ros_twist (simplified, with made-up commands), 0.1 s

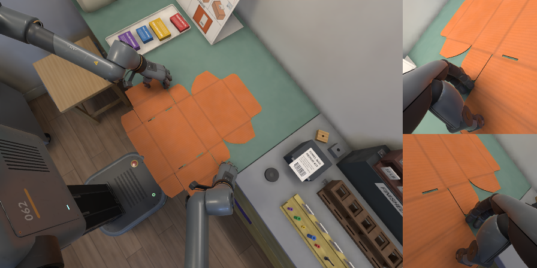R 482 -227 801, -12 -7 -99, 90 42 -14, 51, tips 17 13 123, 27 80 125, 6 81 125, -16 81 121. L 483 231 800, -12 6 -99, -90 42 13, 51, tips 17 -13 124, 27 -81 124, 6 -81 124, -16 -81 121. Base. Camera 377 -180 1595, 18 16 -97, 82 -56 6

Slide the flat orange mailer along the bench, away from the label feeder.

right_twist: {linear: {x: -0.007, y: 0.001, z: 0.000}, angular: {x: 0.02, y: -0.04, z: 0.09}}
right_gripper: {position: 0.051}
right_thumb: {thumb_x: 0.000, thumb_y: 0.000, thumb_z: 0.000}
right_index: {index_x: 0.000, index_y: 0.000, index_z: 0.000}
right_middle: {middle_x: 0.000, middle_y: 0.000, middle_z: 0.000}
right_ring: {ring_x: 0.000, ring_y: 0.000, ring_z: 0.000}
left_twist: {linear: {x: -0.004, y: 0.009, z: 0.001}, angular: {x: 0.00, y: 0.00, z: 0.00}}
left_gripper: {position: 0.052}
left_thumb: {thumb_x: 0.000, thumb_y: 0.000, thumb_z: 0.000}
left_index: {index_x: 0.000, index_y: 0.000, index_z: 0.000}
left_middle: {middle_x: 0.000, middle_y: 0.000, middle_z: 0.000}
left_ring: {ring_x: 0.000, ring_y: 0.000, ring_z: 0.000}
cmd_vel: {linear: {x: 0.000, y: 0.000}, angular: {z: 0.00}}
